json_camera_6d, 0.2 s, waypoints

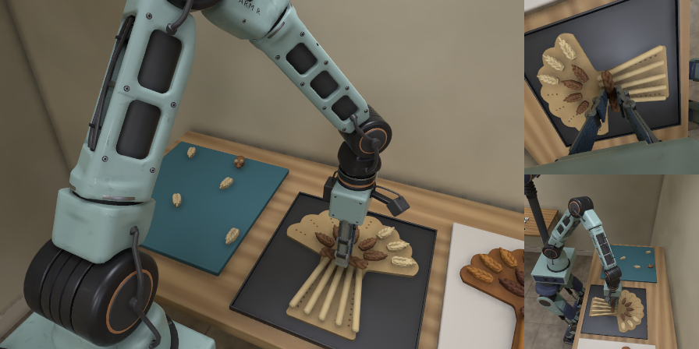R 163 153 795, 2 79 61, -42 56 -72, 22. Base. Camera 674, -1 -80 -60
{"arm": {"position": [0.163, 0.153, 0.795], "rotation": [0.906, 0.244, -0.346, -0.423, 0.556, -0.716], "gripper": 0.022}, "base": [0.000, 0.000, 0.000]}

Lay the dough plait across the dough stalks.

{"arm": {"position": [0.163, 0.158, 0.801], "rotation": [0.906, 0.244, -0.345, -0.422, 0.556, -0.716], "gripper": 0.021}, "base": [0.000, 0.000, 0.000]}
